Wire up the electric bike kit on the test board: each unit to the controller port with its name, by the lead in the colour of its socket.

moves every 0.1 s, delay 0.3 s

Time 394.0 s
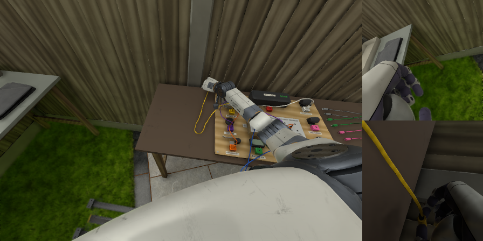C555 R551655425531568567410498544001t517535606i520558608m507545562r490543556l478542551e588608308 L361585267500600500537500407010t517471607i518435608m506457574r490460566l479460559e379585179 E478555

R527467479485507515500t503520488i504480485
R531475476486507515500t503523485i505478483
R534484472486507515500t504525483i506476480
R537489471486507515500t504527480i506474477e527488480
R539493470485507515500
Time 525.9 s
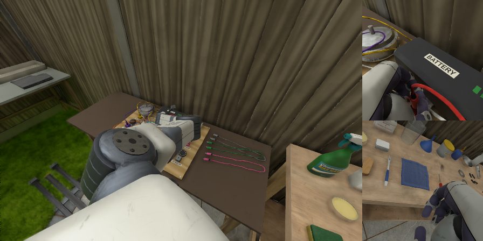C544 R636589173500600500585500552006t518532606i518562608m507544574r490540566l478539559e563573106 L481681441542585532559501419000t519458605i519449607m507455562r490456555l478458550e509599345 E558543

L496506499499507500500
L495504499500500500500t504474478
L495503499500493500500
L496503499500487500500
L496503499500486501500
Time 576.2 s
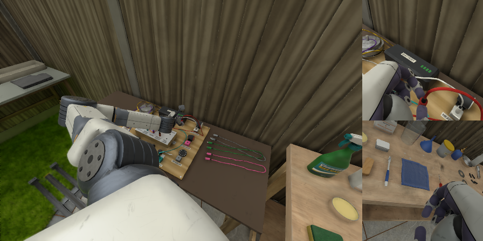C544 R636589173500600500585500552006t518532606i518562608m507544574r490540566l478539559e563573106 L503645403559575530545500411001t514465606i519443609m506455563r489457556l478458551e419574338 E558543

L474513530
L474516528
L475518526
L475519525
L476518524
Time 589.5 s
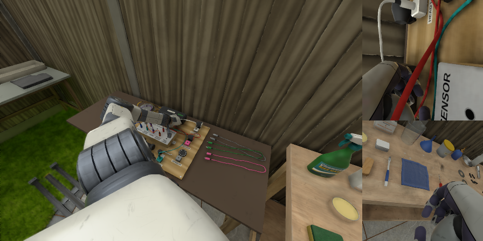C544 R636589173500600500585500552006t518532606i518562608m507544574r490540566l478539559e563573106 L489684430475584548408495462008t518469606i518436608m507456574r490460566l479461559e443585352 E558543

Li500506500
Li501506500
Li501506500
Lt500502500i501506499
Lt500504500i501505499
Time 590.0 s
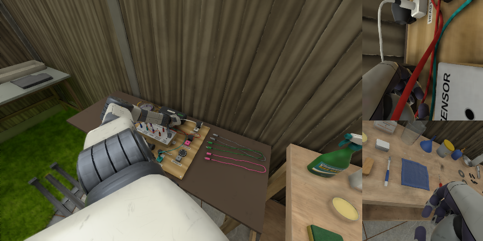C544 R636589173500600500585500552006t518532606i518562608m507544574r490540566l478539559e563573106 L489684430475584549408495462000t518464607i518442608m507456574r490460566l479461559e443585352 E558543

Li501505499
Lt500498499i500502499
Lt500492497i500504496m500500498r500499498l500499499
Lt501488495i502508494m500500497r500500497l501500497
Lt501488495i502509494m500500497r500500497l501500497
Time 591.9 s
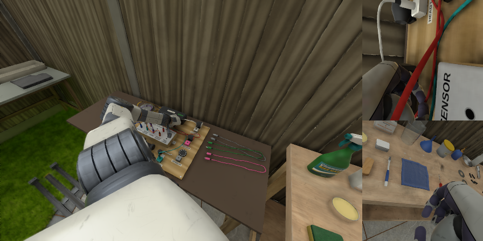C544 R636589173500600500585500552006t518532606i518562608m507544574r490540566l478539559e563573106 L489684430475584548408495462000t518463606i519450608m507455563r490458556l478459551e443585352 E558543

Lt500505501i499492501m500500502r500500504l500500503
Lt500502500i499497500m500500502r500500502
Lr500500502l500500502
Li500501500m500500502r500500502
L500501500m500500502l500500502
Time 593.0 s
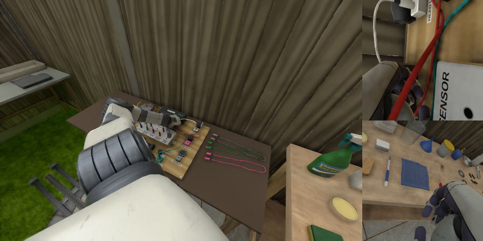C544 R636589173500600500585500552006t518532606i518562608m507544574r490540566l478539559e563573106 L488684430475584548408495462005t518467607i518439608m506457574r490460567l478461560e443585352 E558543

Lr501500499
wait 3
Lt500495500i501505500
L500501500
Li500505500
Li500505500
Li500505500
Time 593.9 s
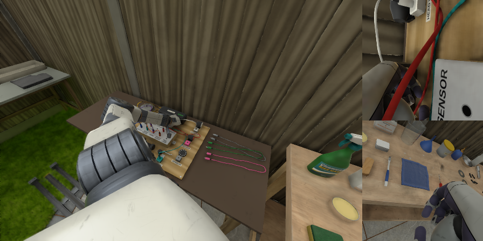C544 R636589173500600500585500552006t518532606i518562608m507544574r490540566l478539559e563573106 L488685431475584549408495462003t518466607i518440608m506457574r490460566l478461560e443585351 E558543

Lt500498499i501505499
Lt500496499i501505498
Lt500495499i501505498
Lt500498499i500502499
Lt501494496i501506496m500500498r500499498l501500498
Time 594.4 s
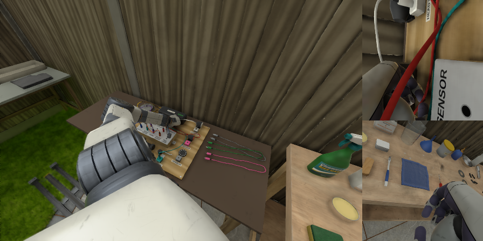C544 R636589173500600500585500552006t518532606i518562608m507544574r490540566l478539559e563573106 L488685431475584549408495462000t518463607i519447608m506456574r490460566l478461560e443586351 E558543

Lt501490494i502510494m500500497r500500497
Lt501489494i502510494m500500497r500500497l501499497
Lm500500497r500500497
Lm500500497r500500497l501500498
Lm500500497r500500497l500500498
Lm500500497r500500497l500500498
Lm500500497l500500498
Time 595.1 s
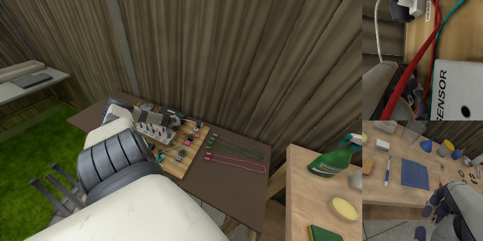C544 R636589173500600500585500552006t518532606i518562608m507544574r490540566l478539559e563573106 L488685430475584548408495462000t518462607i520447608m506456571r491460562l479460557e443586351 E558543

Lm500500497r499499497l500499498
Lm500500497l500499498
Lm500499498l500499498
Lm500499498r500499499
L500499499l500499499
L502495495r500498499
L504491489
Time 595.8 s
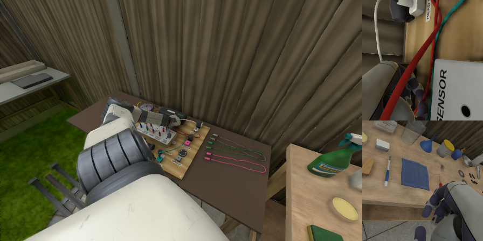C544 R636589173500600500585500552006t518532606i518562608m507544574r490540566l478539559e563573106 L488685430475584548408495462000t518462607i520447608m506456564r490459557l478459552e443586351 E558543

L506486485
L507482482
L507479483
L507479484
L506480486
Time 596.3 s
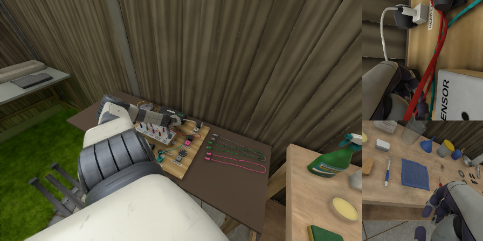C544 R636589173500600500585500552006t518532606i518562608m507544574r490540566l478539559e563573105 L490681426475584548408495462000t518462607i520447608m506455563r490457556l478458551e440583351 E558543

L505482488
L502489493
hold
hold
L500500501
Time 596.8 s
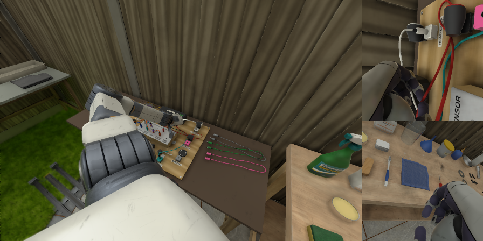C544 R636589173500600500585500552006t518532606i518562608m507544574r490540566l478539559e563573106 L493671419475584549408495462000t518462607i520447608m506455563r490457556l478458551e435572352 E558543

hold
hold
hold
L506488495
L512477491
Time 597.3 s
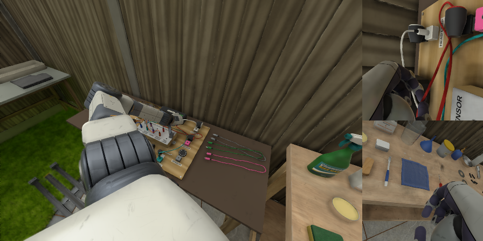C544 R636589173500600500585500552006t518532606i518562608m507544574r490540566l478539559e563573105 L493671419475584548408495462000t518462607i520447608m506455563r490457556l478458551e435571352 E558543

L518467487500500501500
L521466483500499501500
L528466479500496500500
L533470475500493499500
L537474471500491499500
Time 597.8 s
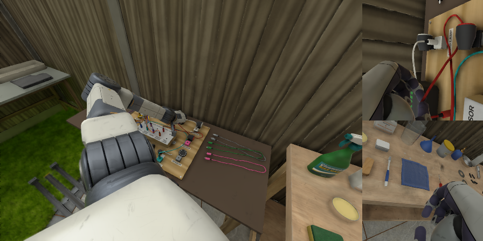C544 R636589173500600500585500552006t518532606i518562608m507544574r490540566l478539559e563573105 L498662415475584549408494462000t518462607i520447608m506455563r490457556l478458551e435564354 E558543

L538479467501491500500
L537486461501491500500
L536493456501490499500e511550495
L534499453500490499500
L533502451501490499500
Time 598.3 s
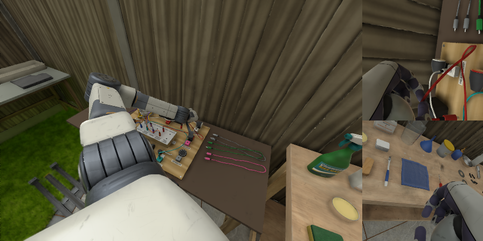C544 R636589173500600500585500552006t518532606i518562608m507544574r490540566l478539559e563573106 L514648401470583546413496450000t518462607i520447608m506455563r490457556l478458551e436563354 E558543

L531504451501491500500
L529505451501491500500
L523508454501492500500
L518511455500492500500
L511514459500494500500
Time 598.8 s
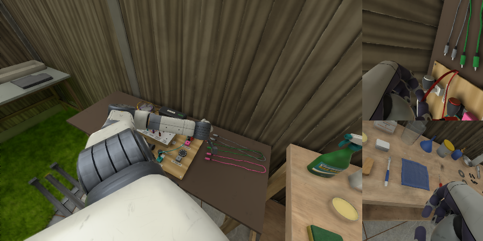C544 R636589173500600500585500552006t518532606i518562608m507544574r490540566l478539559e563573105 L530649377464584541422498437000t518462607i520447608m506455563r490457556l478458551e445590350 E558543

L506515463500495499500e516524485
L502517464501496499500e512521485
L501517465501496500500e511520484
L501516468500497500500
L501513474500497500500
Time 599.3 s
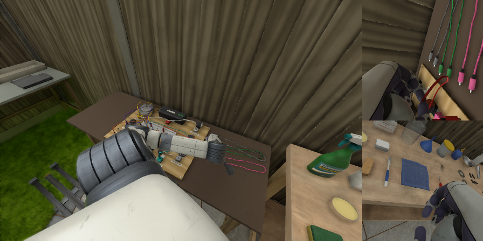C544 R636589173500600500585500552006t518532606i518562608m507544574r490540566l478539559e563573106 L537655357461584537430499429000t518462607i520447608m506455563r490457556l478458551e457609342 E558543

L501507485
L500503494
hold
hold
hold
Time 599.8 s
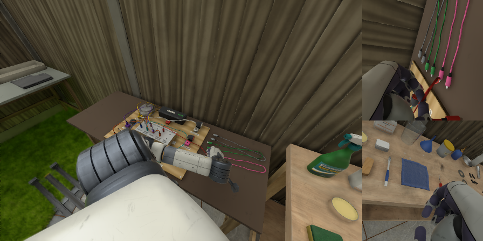C544 R636589173500600500585500552006t518532606i518562608m507544574r490540566l478539559e563573106 L537661344459584536433500425000t518462607i520447608m506455563r490457556l478458551e461617335 E558543

hold
hold
hold
hold
hold
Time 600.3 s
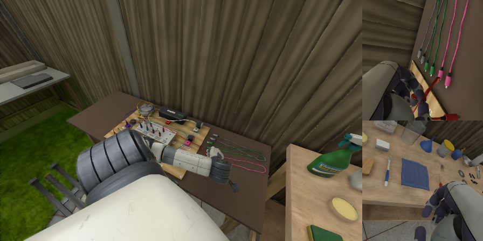C544 R636589173500600500585500552006t518532606i518562608m507544574r490540566l478539559e563573106 L537661344459584536433500425000t518462607i520447608m506455563r490457556l478458551e461617335 E558543

hold
hold
hold
hold
hold
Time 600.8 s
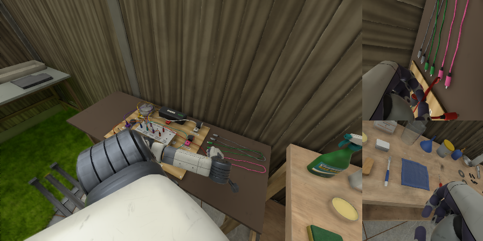C544 R636589173500600500585500552006t518532606i518562608m507544574r490540566l478539559e563573106 L537661344459584536433500425000t518462607i520447608m506455563r490457556l478458551e461617335 E558543

hold
hold
hold
hold
hold
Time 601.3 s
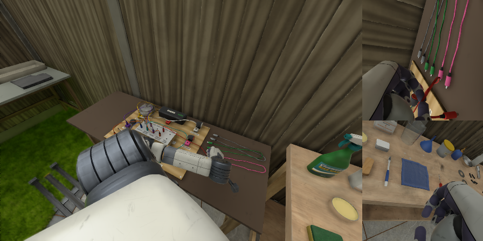C544 R636589173500600500585500552006t518532606i518562608m507544574r490540566l478539559e563573106 L537661344459584536433500425000t518462607i520447608m506455563r490457556l478458551e461617335 E558543

hold
hold
hold
hold
hold
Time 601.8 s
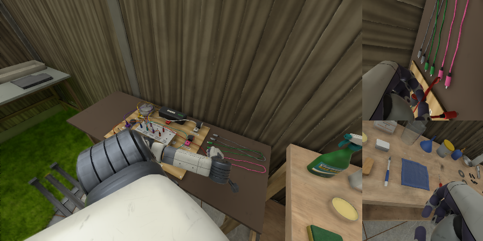C544 R636589173500600500585500552006t518532606i518562608m507544574r490540566l478539559e563573105 L537661344459584536433500425000t518462607i520447608m506455563r490457556l478458551e461617335 E558543

L498508501
L496516502
L497522501
L502522499
L509522495
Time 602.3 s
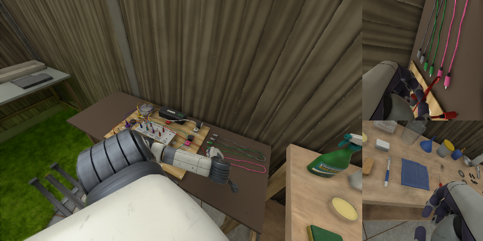C544 R636589173500600500585500552006t518532606i518562608m507544574r490540566l478539559e563573106 L537663344459584536433500425000t518462607i520447608m506455563r490457556l478458551e461617335 E558543

L513521493500499500500
L515521491501498501500
L514522491501498502500
L512522492502498502500
L510522493502497502500e519510489
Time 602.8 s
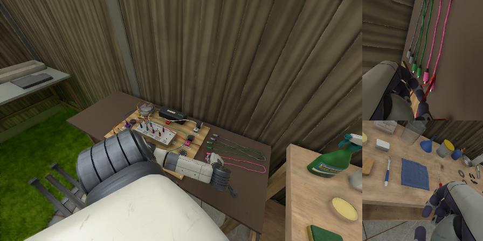C544 R636589173500600500585500552006t518532606i518562608m507544574r490540566l478539559e563573106 L539673343458583536434500425000t518462607i520447608m506455563r490457556l478458551e463621331 E558543

L509520494502497502500
L508519495502498502500
L507517496502498502500
L505515496502498502500
L503510497
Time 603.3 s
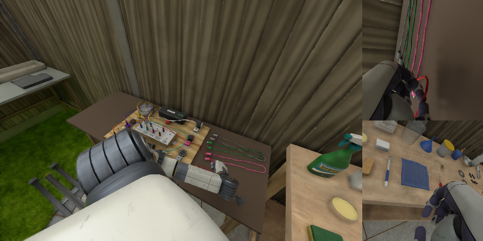C544 R636589173500600500585500552006t518532606i518562608m507544574r490540566l478539559e563573106 L545684339453581537438499422000t518462607i520447608m506455563r490457556l478458551e472627324 E558543

hold
hold
hold
Lt501492495i501508495m500500501
Lt500498498i499500498m500501505r500502503l500500502
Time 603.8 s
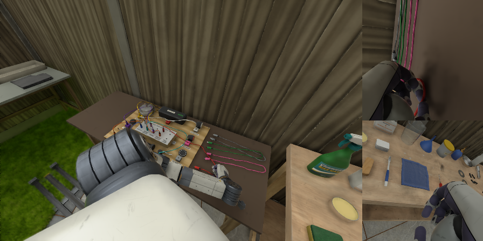C544 R636589173500600500585500552006t518532606i518562608m507544574r490540566l478539559e563573106 L546689338451579537439500421000t518462607i520447608m506455563r490457556l478458551e477629321 E558543

Lt500506500i498491499m500502508r500501505l501502503
Lt500509500i498488500m500500506r500502506l501503507
Lt500510501i499489501m500500503
Lt499505500i499495500m500500502r500500502
Lt500501500i500499500m500500504r500500502l500500502
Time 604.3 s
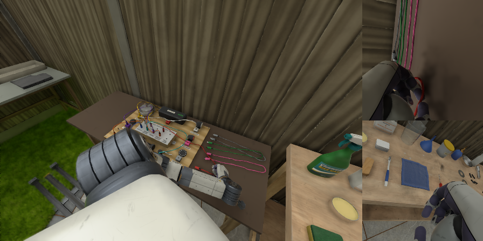C544 R636589173500600500585500552006t518532606i518562608m507544574r490540566l478539559e563573106 L546689338451579537439500421000t518465606i518442607m506457569r490459560l478460554e477629321 E558543

Li500501500r500500502
Lr500500502
Lr500500502
L499496499
L496489498499498499500
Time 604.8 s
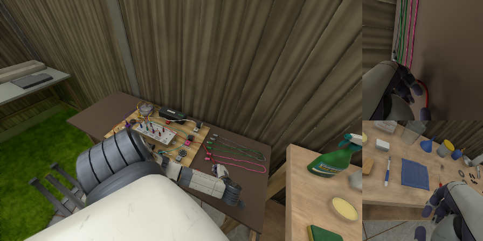C544 R636589173500600500585500552006t518532606i518562608m507544574r490540566l478539559e563573106 L546689338451579537439500421010t518471606i518435608m506457574r490460564l479461559e477629321 E558543

L492482500499495498500
L486477505498492497500
L480478511498490496500
L474483516497490496500
L469489520498490496500e473489513
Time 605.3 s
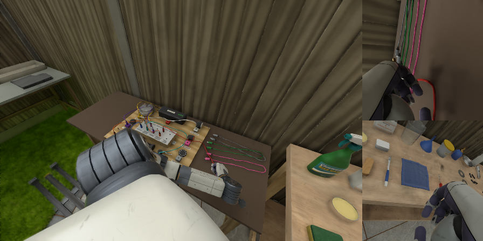C544 R636589173500600500585500552006t518532606i518562608m507544574r490540566l478539559e563573106 L544684338451580534443500418010t518471606i518435608m506456574r490460566l479461559e475629321 E558543

L468491521498490497500
L470492519498491497500
L474493516498492497500
L481495512499494498500
L491497506
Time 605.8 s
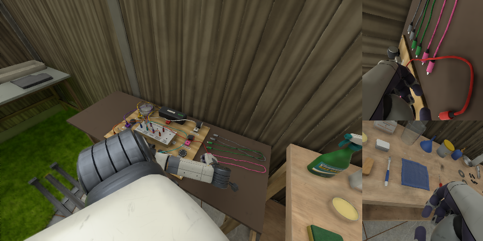C544 R636589173500600500585500552006t518532606i518562608m507544574r490540566l478539559e563573105 L531677346452585523457500410010t518471606i518435608m506456574r490460566l479461559e463624326 E558543

hold
hold
L501501498501503502500
L501502496503507504500
L501503494505511507500
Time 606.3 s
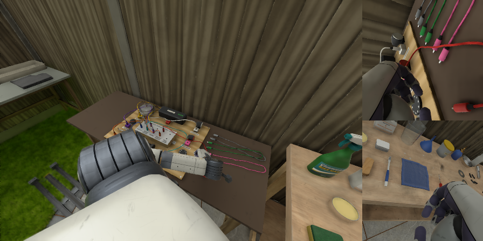C544 R636589173500600500585500552006t518532606i518562608m507544574r490540566l478539559e563573106 L524675350453586518463500407010t518471606i518435608m506456574r490460566l479461559e456621329 E558543

L502504493506513508500
L502504492506514509500
L502504491506515510500
L502505492507515510500
L502507492506514509500
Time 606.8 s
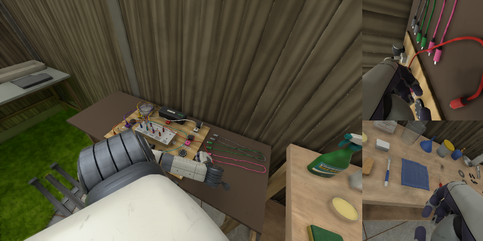C544 R636589173500600500585500552006t518532606i518562608m507544574r490540566l478539559e563573106 L525676348448580531450502414010t518471606i518435608m506456574r490460566l479461559e457621329 E558543

L502512492506513508500
L501518493505512507500
L500523496503507504500e505503497
L500526499501503502500
L500523501
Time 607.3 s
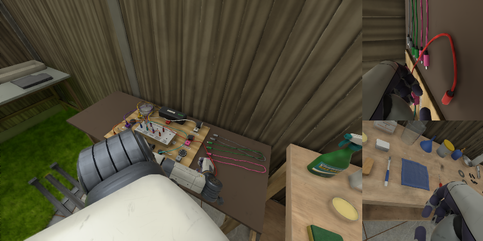C544 R636589173500600500585500552006t518532606i518562608m507544574r490540566l478539559e563573106 L526679344447567552430501428010t518471606i518435608m506456574r490460566l479461559e459622329 E558543

L500518500
L500510500
hold
hold
Lt501500501
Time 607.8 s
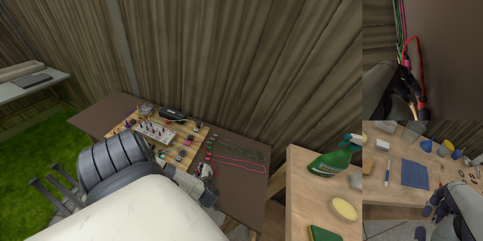C544 R636589173500600500585500552006t518532606i518562608m507544574r490540566l478539559e563573106 L526689344447564556427500431010t517471606i518435607m506456574r490460566l479461559e462624326 E558543

hold
Lt501496501i500504501
hold
Lt501496500i501505500
Lt501497500i501505500
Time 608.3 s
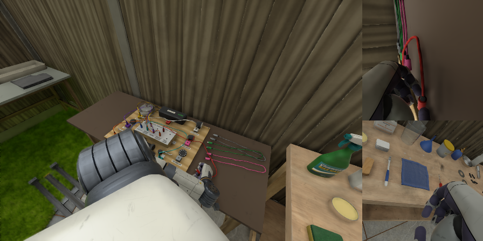C544 R636589173500600500585500552006t518532606i518562608m507544574r490540566l478539559e563573106 L526689344448564556427501431010t517471606i518435607m506456574r490460566l479461559e462624327 E558543

Li501505500
Lt501502500i501505500
Lt501504500i501506500
hold
Li501506499
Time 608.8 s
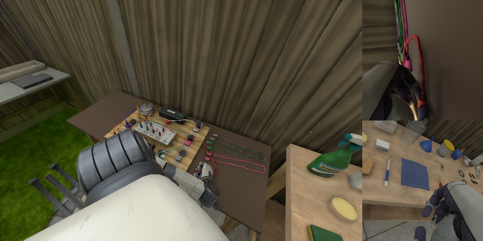C544 R636589173500600500585500552006t518532606i518562608m507544574r490540566l478539559e563573106 L526689345448564556427501431004t517466606i518438608m506456574r490460566l479461559e462624326 E558543

Lt500495498i501506497
Lt502483492i504516490m500500497r500500497l500499498
Lt504474484i506523482l501500497
L498502498t504473483i506525481m500500497r500500497l501499497
L498499498t504473482m500500497r500500497l501499498
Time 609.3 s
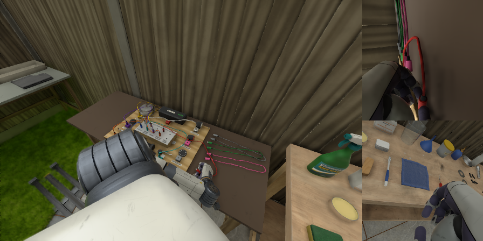C544 R636589173500600500585500552006t518532606i518562608m507544574r490540566l478539559e563573106 L526689345448564556427501431003t517467605i518442607m506456574r490460566l479461559e462624326 E558543

L498494499i506526479m500500497r500500497l500500498
L498488500m500500497r500500497l500500498
L499483501t503477484i505524482m500500497r500500497l500500498
L500481500t502481487i504521485m500500497l500499498
L500484500t502485490i503518488m500500497r500499497l500499498
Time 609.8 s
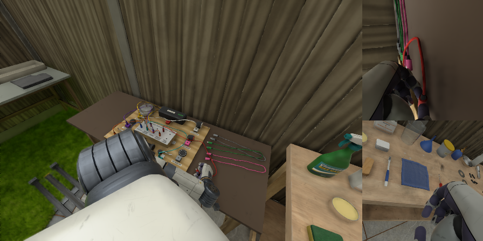C544 R636589173500600500585500552006t518532606i518562608m507544574r490540566l478539559e563573105 L526688344448565556427500432001t518464606i519441608m507456569r490460561l479460555e461624326 E558543

L500491500t501489492i502514491m500500497l500499498
Lm500500497r500499498l500499498
hold
Lt502489494m500499499r499499499
hold
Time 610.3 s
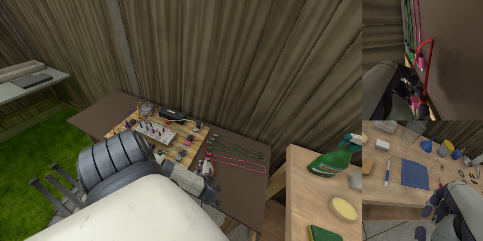C544 R636589173500600500585500552006t518532606i518562608m507544574r490540566l478539559e563573106 L526681344448565556427500431001t518465605i522442608m507456564r490459557l478459552e460622329 E558543

hold
hold
L501500500e496505491
Le490511480
Le487514471
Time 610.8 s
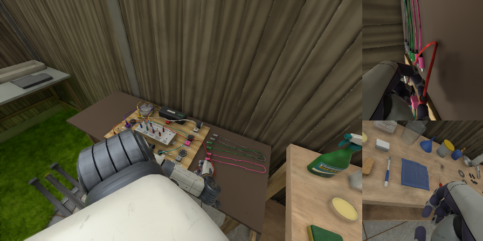C544 R636589173500600500585500552006t518532606i518562608m507544574r490540566l478539559e563573106 L526681344447564556427500431001t517465605i523443608m507455562r490458556l478458551e460622328 E558543

Lt504489494i498513491r500499500e487514468
Le489514466
Le490514464
L500499500500500499500i502513492e492512465
L498489502500498496500e491506477
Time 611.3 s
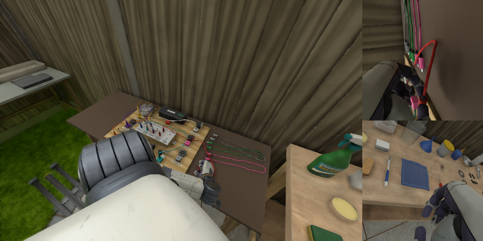C544 R636589173500600500585500552006t518532606i518562608m507544574r490540566l478539559e563573106 L526681344447565555427500431002t518465606i520442608m507455562r490458556l478458551e456627319 E558543

L496475505499496492500
L495461509498493488500
L493453512497491485500
L491453515497490483500
L488457518498490482500
